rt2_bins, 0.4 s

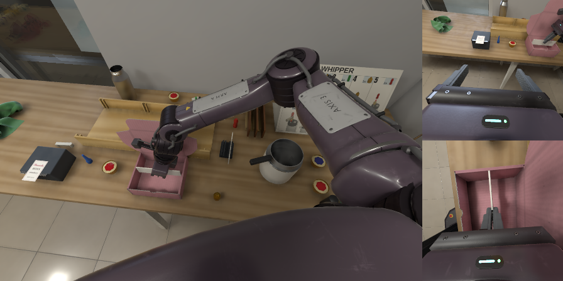R 459 70 935, 14 32 -94, 92 -40 0, 3. L 257 556 1090, 80 -34 -50, -40 -92 -1, 110. Base. Head -18 56. Camera 122 -18 1569, 53 -17 -83, -31 -95 0

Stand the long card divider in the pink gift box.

0 127 128 101 128 129 128 223 128 128 128 128 128 128 0 128 128 128 128 128
